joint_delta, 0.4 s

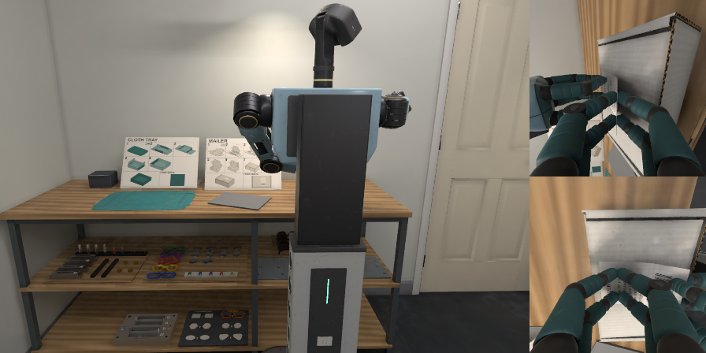R joints 96 31 -123 90 97 -61 -127, 494 -156 102, -1 0 -100, -100 -3 1, 0, tips 19 -7 130, 19 6 131, -19 7 130, -19 -6 130. L joints 43 -13 -95 80 -10 -96 95, 417 -151 111, 81 3 -58, -58 -2 -81, 0, tips 18 5 130, 19 -7 131, -19 -7 130, -19 4 131. Torso joints 790. Base. Camera -1015 217 514, 97 -3 -25, -3 -100 1

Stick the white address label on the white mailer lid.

R476492498479490515495501t500504499i500494498m500494498r500506498 L501501504500503503498500t500494498i500511495m500513493r500488494 B500500500
